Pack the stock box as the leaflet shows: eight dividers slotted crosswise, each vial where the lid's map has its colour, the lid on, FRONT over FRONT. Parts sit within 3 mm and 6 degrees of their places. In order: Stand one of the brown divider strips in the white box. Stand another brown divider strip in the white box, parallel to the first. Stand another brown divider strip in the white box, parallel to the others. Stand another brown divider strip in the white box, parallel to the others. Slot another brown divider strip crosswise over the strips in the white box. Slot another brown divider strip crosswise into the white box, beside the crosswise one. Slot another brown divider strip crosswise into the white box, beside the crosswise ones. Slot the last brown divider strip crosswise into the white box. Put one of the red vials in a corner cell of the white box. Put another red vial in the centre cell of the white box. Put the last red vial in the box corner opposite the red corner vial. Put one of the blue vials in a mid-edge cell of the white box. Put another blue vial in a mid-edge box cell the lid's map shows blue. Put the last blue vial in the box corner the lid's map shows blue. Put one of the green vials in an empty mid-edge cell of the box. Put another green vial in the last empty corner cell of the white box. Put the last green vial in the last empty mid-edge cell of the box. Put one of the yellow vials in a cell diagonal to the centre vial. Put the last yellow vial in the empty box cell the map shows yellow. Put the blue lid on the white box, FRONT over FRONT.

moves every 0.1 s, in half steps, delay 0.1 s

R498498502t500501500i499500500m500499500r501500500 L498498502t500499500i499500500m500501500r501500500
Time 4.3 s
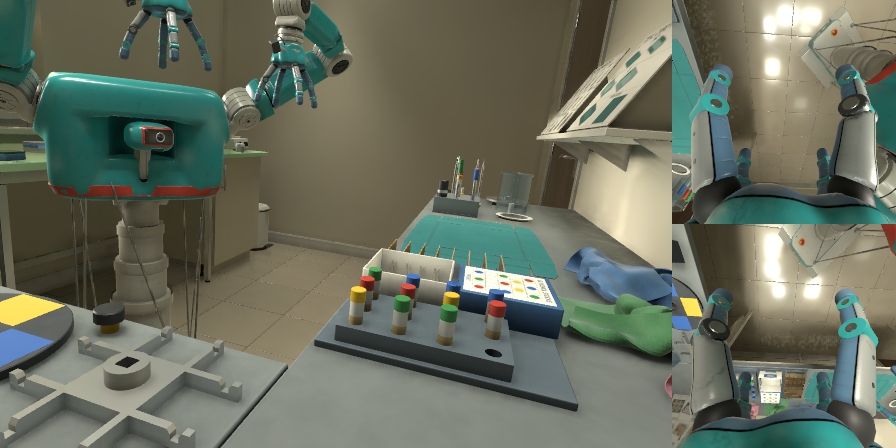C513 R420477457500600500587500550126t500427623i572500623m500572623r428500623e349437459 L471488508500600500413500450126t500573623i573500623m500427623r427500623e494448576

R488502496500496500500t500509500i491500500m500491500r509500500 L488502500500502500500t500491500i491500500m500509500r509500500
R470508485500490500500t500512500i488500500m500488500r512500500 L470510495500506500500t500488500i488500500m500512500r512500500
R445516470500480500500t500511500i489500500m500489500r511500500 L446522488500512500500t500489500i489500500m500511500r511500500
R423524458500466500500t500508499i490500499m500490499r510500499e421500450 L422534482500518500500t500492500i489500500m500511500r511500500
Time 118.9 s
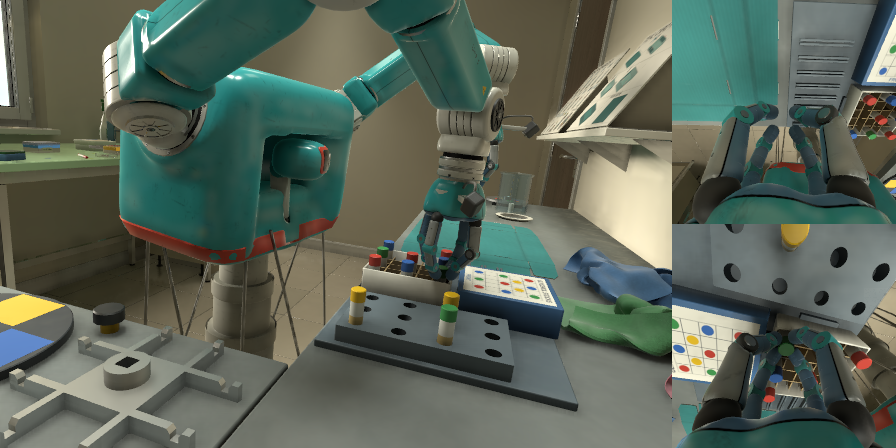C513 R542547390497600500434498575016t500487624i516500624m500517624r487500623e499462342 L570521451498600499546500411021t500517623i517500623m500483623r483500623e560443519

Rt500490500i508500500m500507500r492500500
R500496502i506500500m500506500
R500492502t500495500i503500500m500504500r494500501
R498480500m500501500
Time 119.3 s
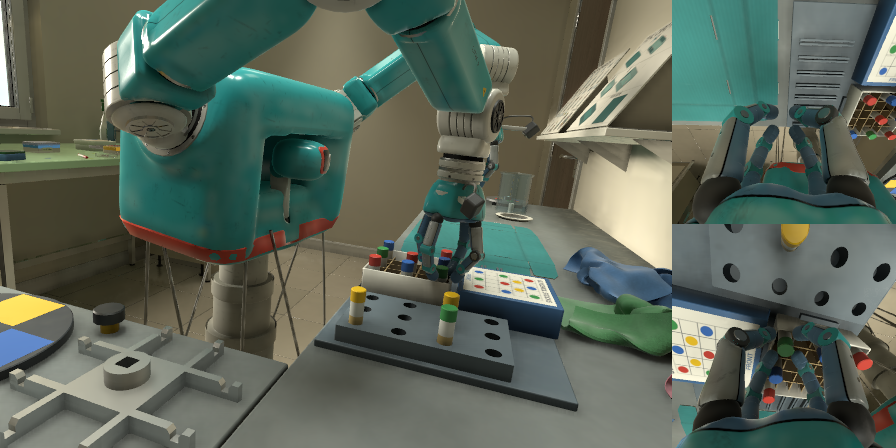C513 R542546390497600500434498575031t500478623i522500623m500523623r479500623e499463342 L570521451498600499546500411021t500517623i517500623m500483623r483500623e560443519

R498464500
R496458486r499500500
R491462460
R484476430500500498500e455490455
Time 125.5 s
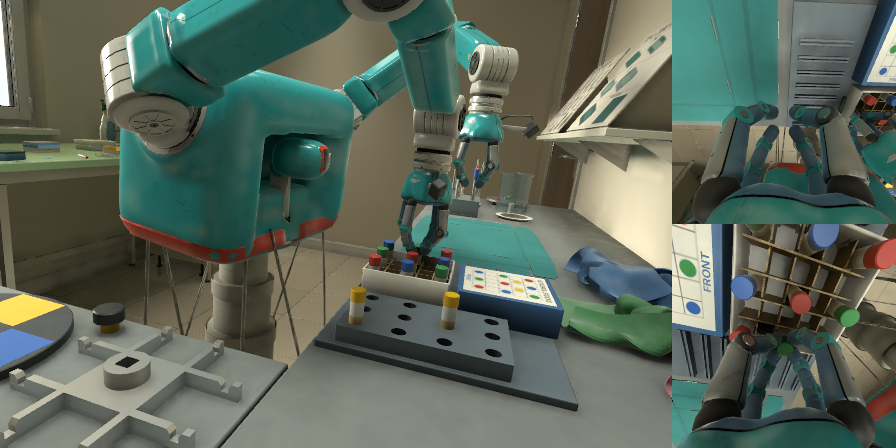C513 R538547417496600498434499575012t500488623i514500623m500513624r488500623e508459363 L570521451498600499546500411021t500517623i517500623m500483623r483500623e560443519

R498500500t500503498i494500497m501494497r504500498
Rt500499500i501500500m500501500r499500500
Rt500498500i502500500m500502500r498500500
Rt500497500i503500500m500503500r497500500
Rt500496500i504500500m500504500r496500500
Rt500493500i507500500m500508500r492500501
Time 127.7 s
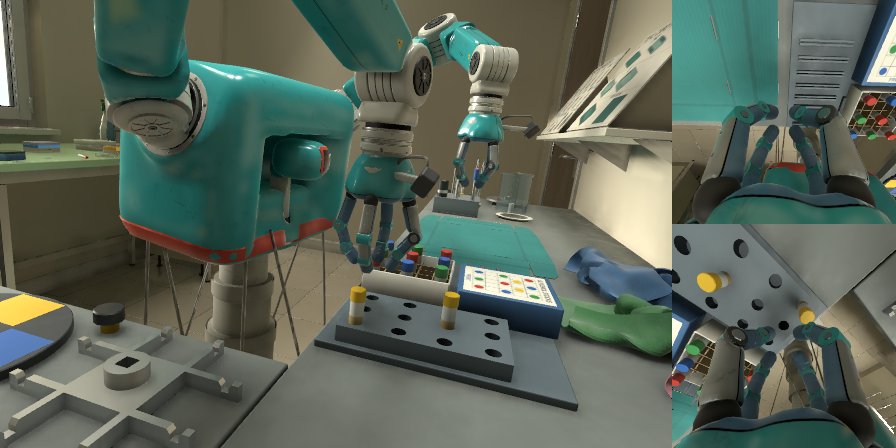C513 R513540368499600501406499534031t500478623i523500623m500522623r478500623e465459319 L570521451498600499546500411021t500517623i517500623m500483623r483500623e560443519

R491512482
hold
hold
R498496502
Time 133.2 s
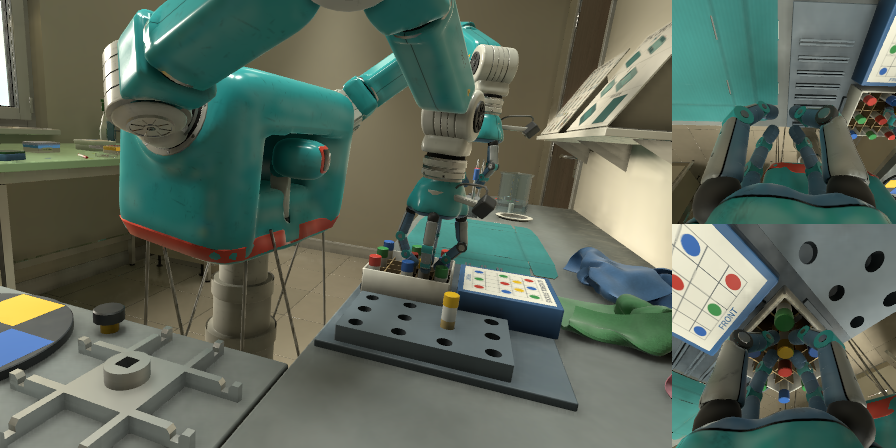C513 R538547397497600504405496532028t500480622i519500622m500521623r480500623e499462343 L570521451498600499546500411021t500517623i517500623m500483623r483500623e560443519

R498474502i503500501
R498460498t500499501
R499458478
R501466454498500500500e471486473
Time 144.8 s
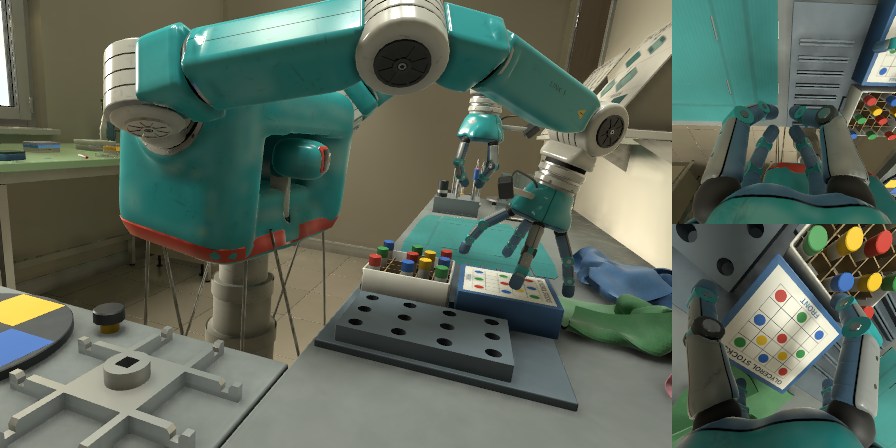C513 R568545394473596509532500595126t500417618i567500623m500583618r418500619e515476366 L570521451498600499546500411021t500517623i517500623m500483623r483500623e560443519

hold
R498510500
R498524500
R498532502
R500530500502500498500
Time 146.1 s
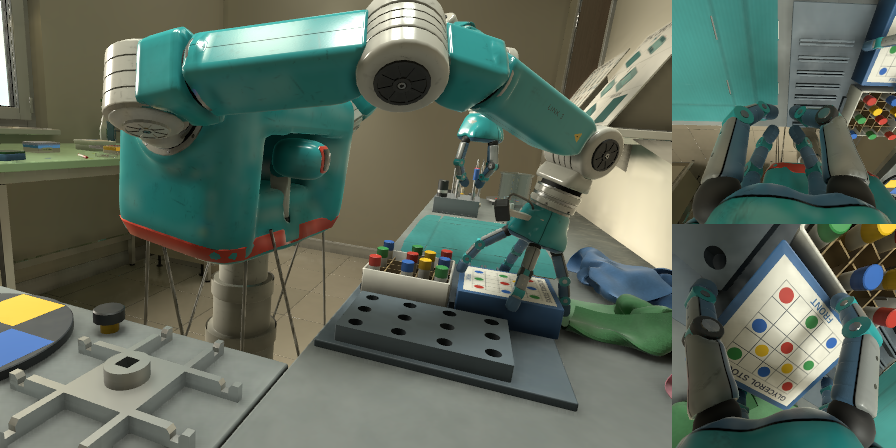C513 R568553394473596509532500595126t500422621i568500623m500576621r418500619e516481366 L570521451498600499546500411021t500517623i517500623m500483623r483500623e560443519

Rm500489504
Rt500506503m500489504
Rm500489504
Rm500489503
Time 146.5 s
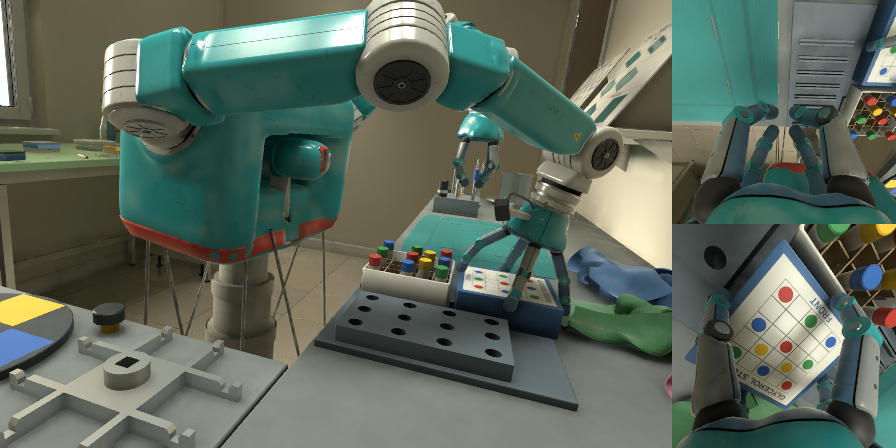C513 R568553394473596509532500595126t500425623i568500623m500571624r418500619e516481366 L570521451498600499546500411021t500517623i517500623m500483623r483500623e560443519

Rt500503501m500489503
Rt500503501
hold
Rt500505502m500492503
hold
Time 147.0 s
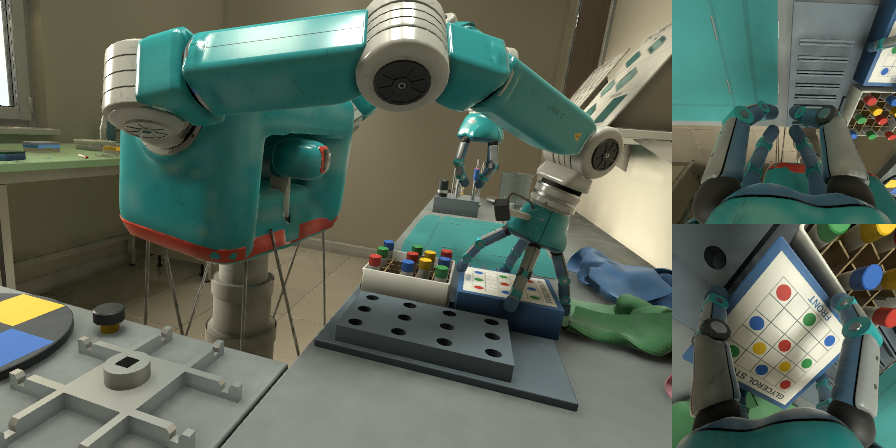C513 R568553394473596509532500595126t500424622i568500623m500569624r418500619e516481366 L570521451498600499546500411021t500517623i517500623m500483623r483500623e560443519

R498494502
R498488502
R500472500
R502456500e494474506
R502436500
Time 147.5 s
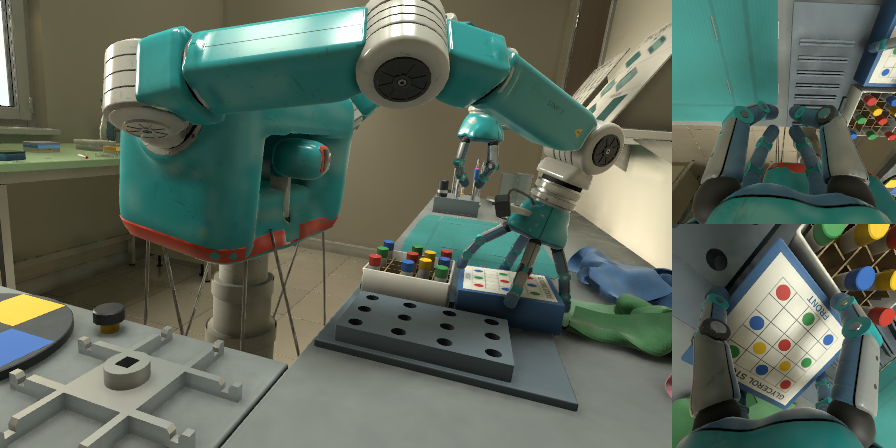C513 R568549394473596509532500595126t500424622i568500623m500569625r418500619e515478366 L570521451498600499546501411021t500517623i517500623m500483623r483500623e560443519

R500422502
R494420502
R486426506
R458452515
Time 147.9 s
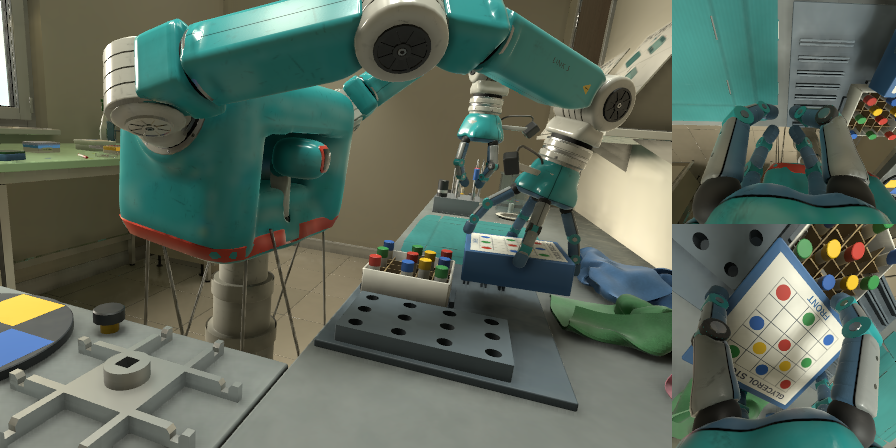C513 R567532394474596509532500595126t500424622i568500623m500569625r418500619e513469366 L570522451498600499546501411021t500517623i517500623m500483623r483500623e560443519

R429480524
R413496527
R411502531
R409506531
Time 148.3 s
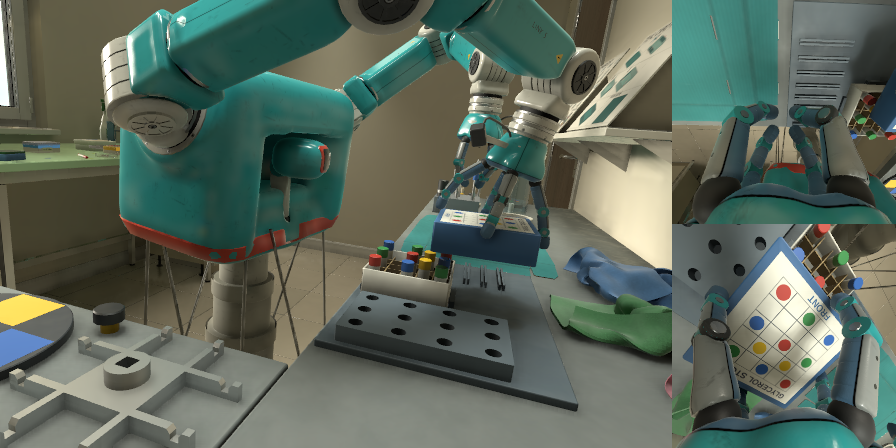C513 R551530400474596509532500595126t500424622i568500623m500569625r418500619e506460357 L570521451498600499546501411021t500517623i517500623m500483623r483500623e561443519

R413506529500500502500e473470479
R431504524e478474489
R453502517
R476500509
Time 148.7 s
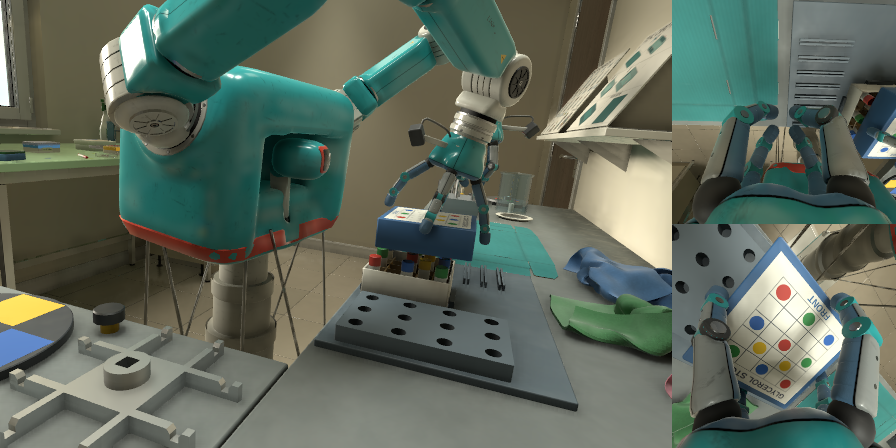C513 R537532405473596509532500595126t500424622i568500623m500569625r418500619e501454353 L570521451498600499546500411021t500517623i517500623m500483623r483500623e560443519

R490498502
hold
hold
R496502502504500498500
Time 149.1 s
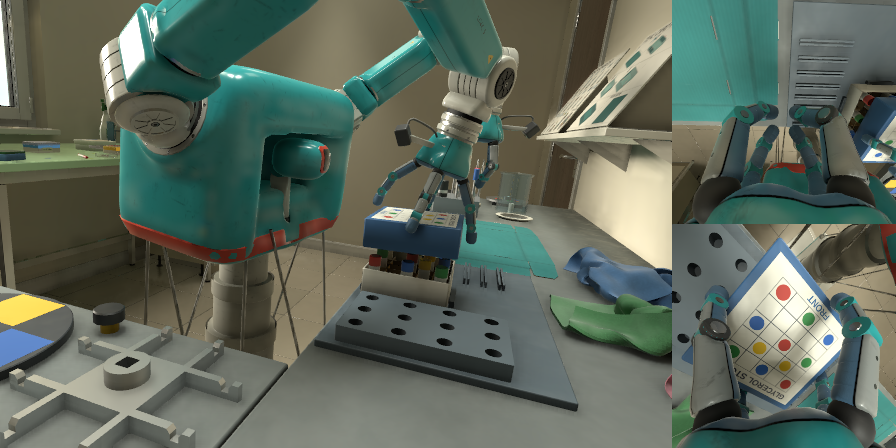C513 R535532405473596509532500595126t500424622i568500623m500569625r418500619e500454353 L570521451498600499546500411021t500517623i517500623m500483623r483500623e560443519

R494508504506500496500
R492518500508500490500
R490524498506500486500
R492526498504500490500
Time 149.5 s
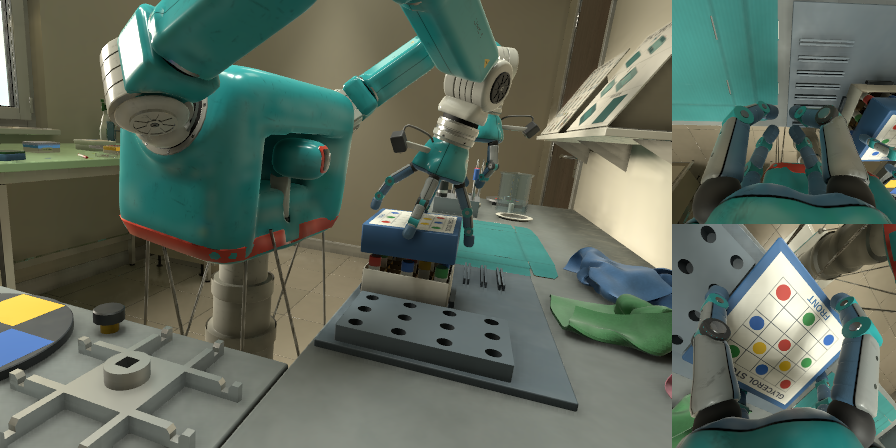C513 R534536405479597514532493595126t500424622i568500623m500569625r418500619e499455349 L570521451498600499546500411021t500517623i517500623m500483623r483500623e560443519

R496522500
R500514500
R500506500e502498506
R502502502
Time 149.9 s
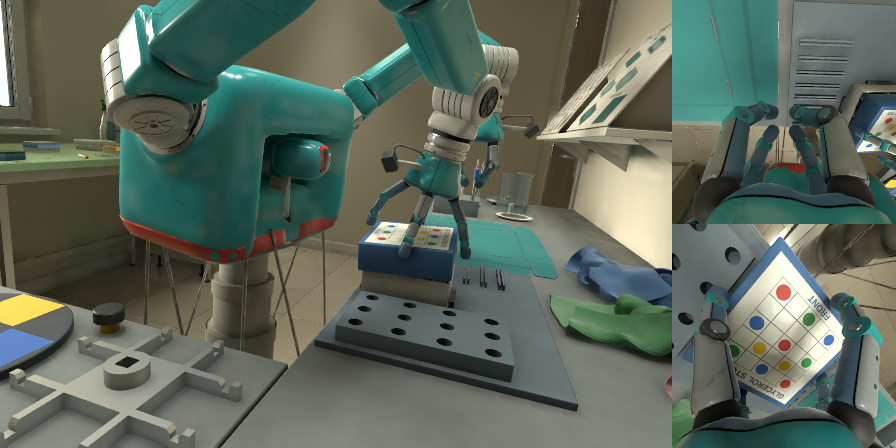C513 R533540405480597515532492594126t500424622i568500623m500569625r418500619e499456349 L570522451498600499546500411021t500517623i517500623m500483623r483500623e560443519

R504498504
R502498504
R502500502498500502500
R502504502496500506500
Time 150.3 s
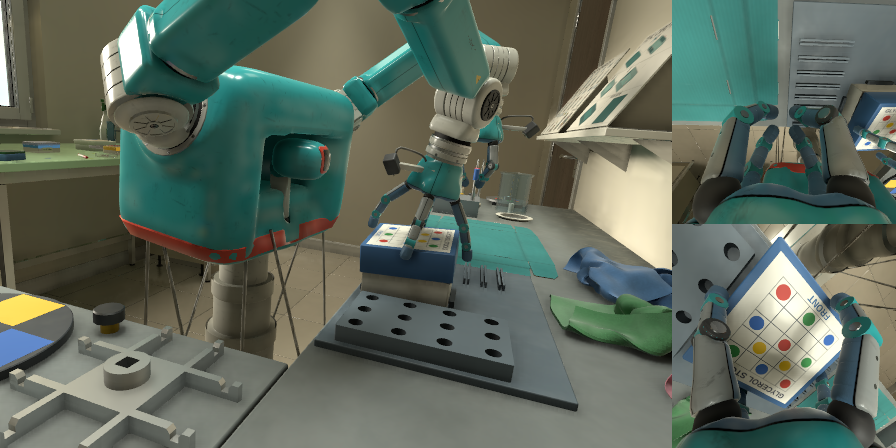C513 R534540406480597514532493595126t500424622i568500623m500569625r418500619e500456350 L570521451498600499546500411021t500517623i517500623m500483623r483500623e560443519

R502506504496500510500
R502508504496500510500
R502510502496500510500
R502514500496500508500
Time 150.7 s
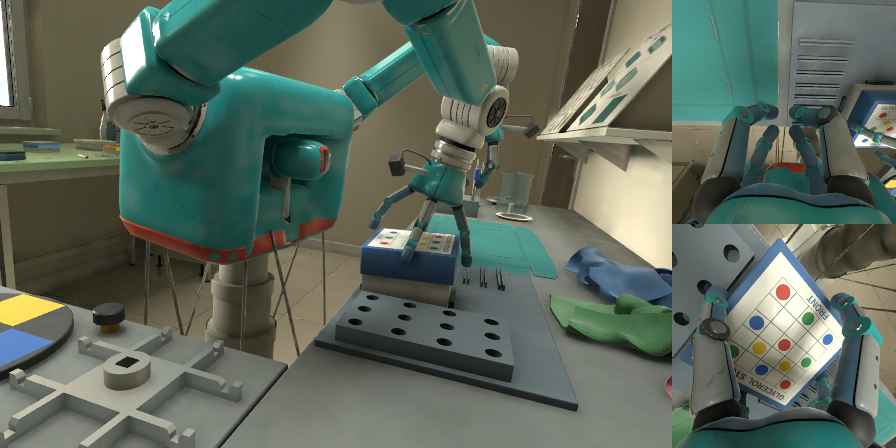C513 R535542406474596511532498595126t500424622i568500623m500569625r418500619e504459353 L570521451498600499546500411021t500517623i517500623m500483623r483500623e560443519

R500514500
R498512500
R498510500
R498506502
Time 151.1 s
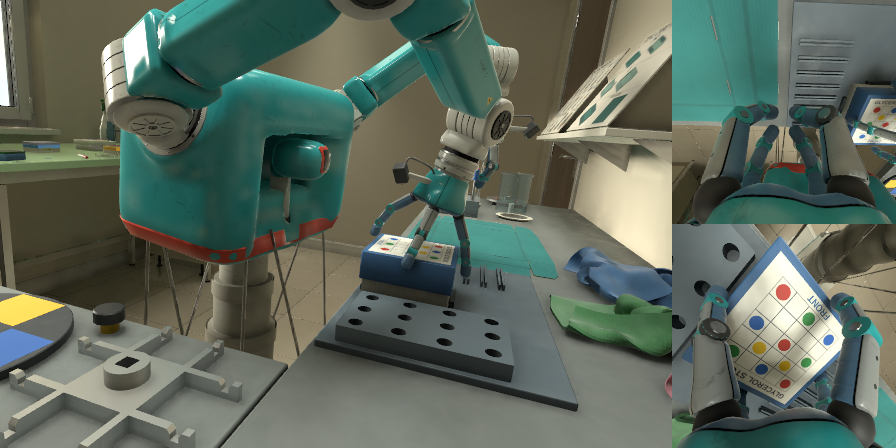C513 R535545406471595510532500595126t500424622i568500623m500569625r418500619e505462354 L570521451498600499546500411021t500517623i517500623m500483623r483500623e560443519

hold
hold
R498498500t500493496m500504499
Rt500485490m500511495
Rm500511495
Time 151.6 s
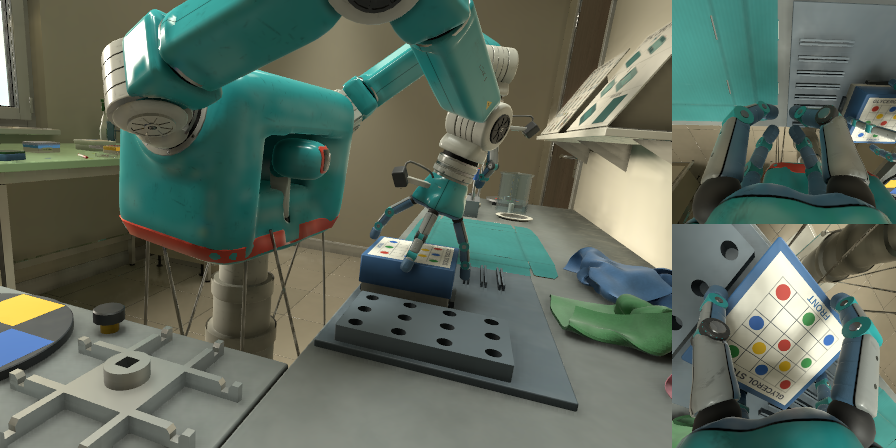C513 R535546406471595510532500595126t500420620i568500623m500571624r418500619e505462354 L570521451498600499546500411021t500517623i517500623m500483623r483500623e560443519

Rt500487490m500511495
Rt500493494m500510494
Rt500498498
Rt500501501
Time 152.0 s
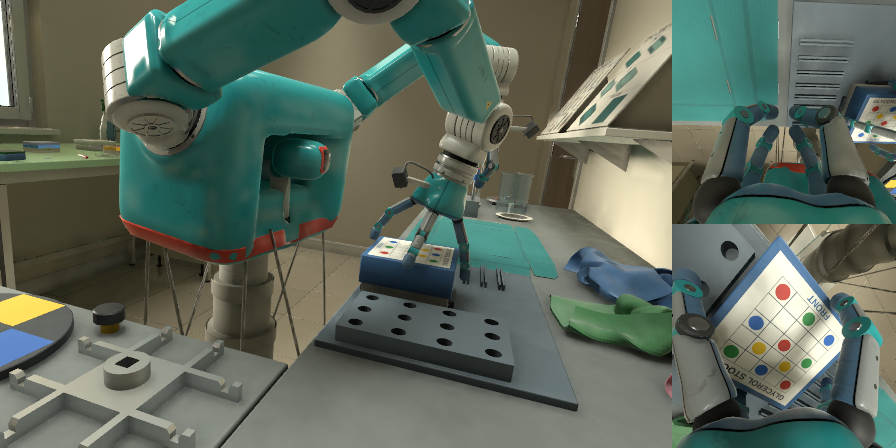C513 R535546406471595510532500595126t500405609i568500623m500584618r418500619e505462354 L570521451498600499546500411021t500517623i517500623m500483623r483500623e560443519

Rt500502502m500503498
Rm500502498
Rm500502499
Rt500501500
hold
R500496500
R502486500
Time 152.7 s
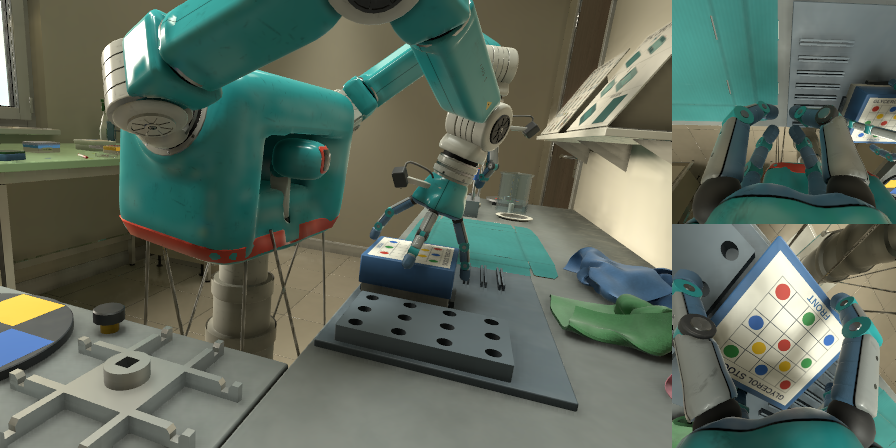C513 R535546406471595510532500595126t500408611i568500623m500588615r418500619e505462354 L570521451498600499546500411021t500517623i517500623m500483623r483500623e560443519

R504474498
R504464498
R504456498e490476504
R502438492498500494500
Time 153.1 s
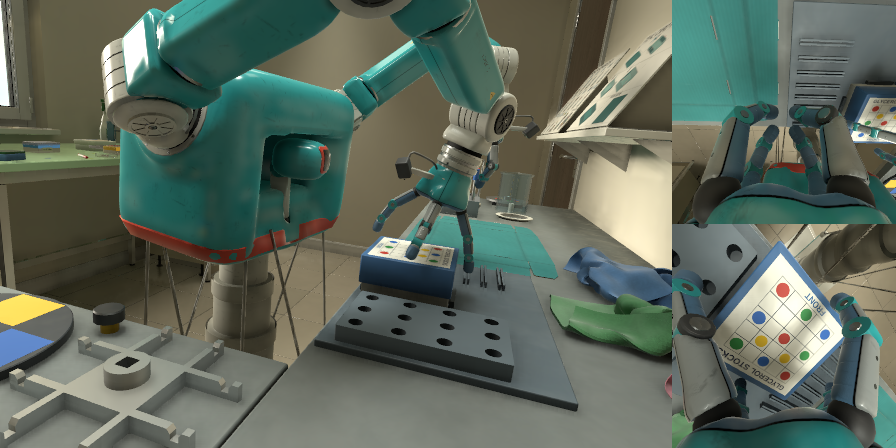C513 R536539405471595510532500595126t500408611i568500623m500588615r418500619e504459354 L570521451498600499546500411021t500517623i517500623m500483623r483500623e560443519

R497422482494500486500
R487420464489500472500
R481430449485500462500e419426470
R481448453489500468500e429444474
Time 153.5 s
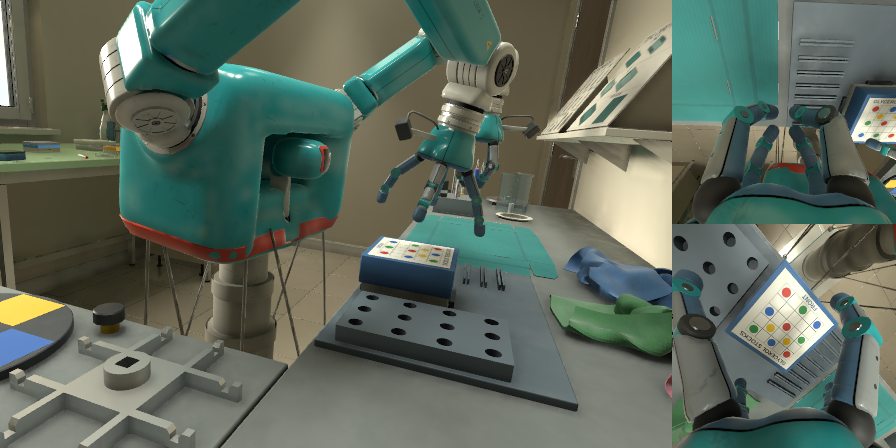C513 R535526400486599504532500595126t500408611i568500623m500588615r418500619e491445349 L570522451498600499546501411021t500517623i517500623m500483623r483500623e561443519

R487466468493500480500e451468481
R494484484e478488491
hold
hold
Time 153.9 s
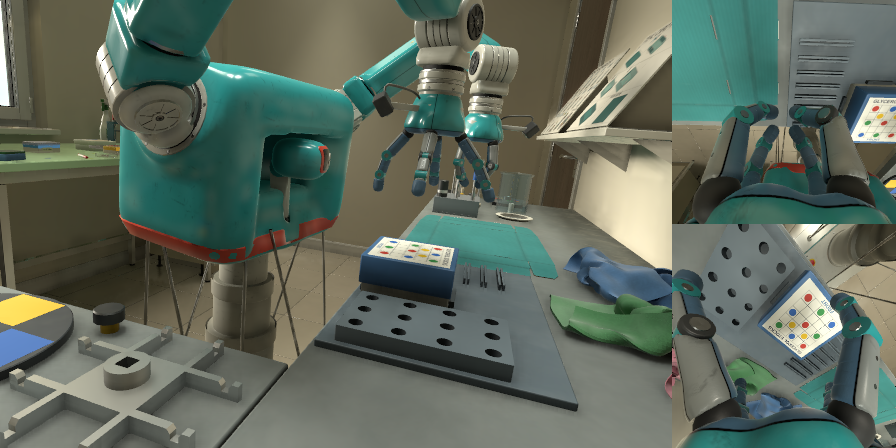C513 R534520393499600500532501595126t500408611i568500623m500588615r418500619e484441346 L570522451498600499546501411021t500517623i517500623m500483623r483500623e560443519

hold
hold
hold
hold
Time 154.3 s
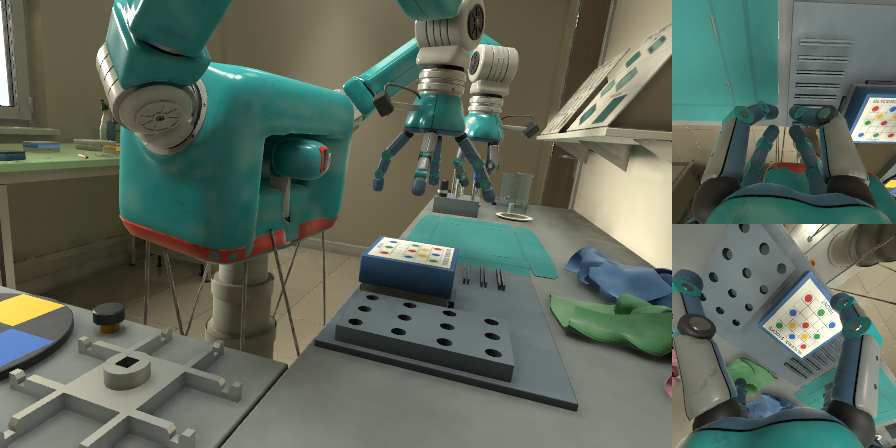C513 R534520393499600500532501595126t500408611i568500623m500588615r418500619e485441346 L570521451498600499546500411021t500517623i517500623m500483623r483500623e560443519

hold
hold
hold
hold
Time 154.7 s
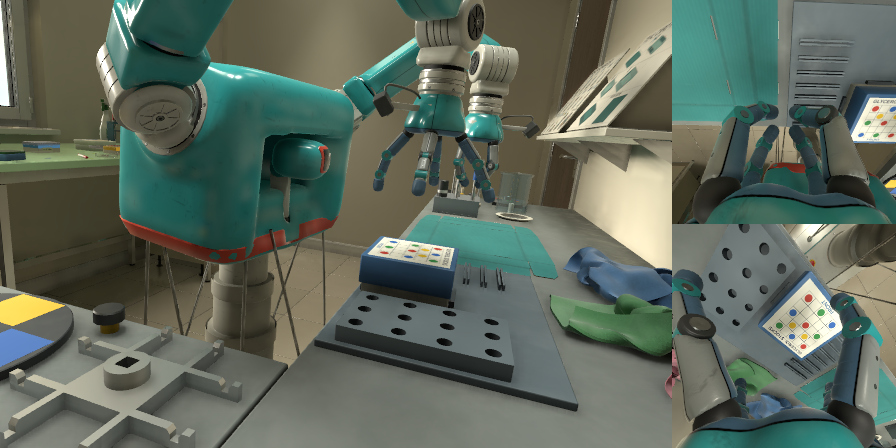C513 R534520393499600500532501595126t500408611i568500623m500588615r418500619e485441346 L570521451498600499546500411021t500517623i517500623m500483623r483500623e560443519

done
